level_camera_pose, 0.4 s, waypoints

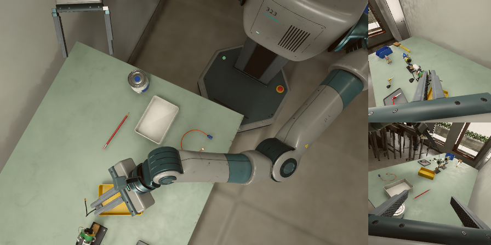R -309 797 370, 4 51 -86, -98 -14 -14, 128. L -239 760 -95, -73 53 -42, -50 1 87, 11. Camera 1053, -1 98 18, 100 1 0
R423699342504551414402486486128 L440690226427553458450501587011

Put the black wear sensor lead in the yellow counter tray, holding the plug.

R423699342504551414402485486128 L440690226427554457449500586000
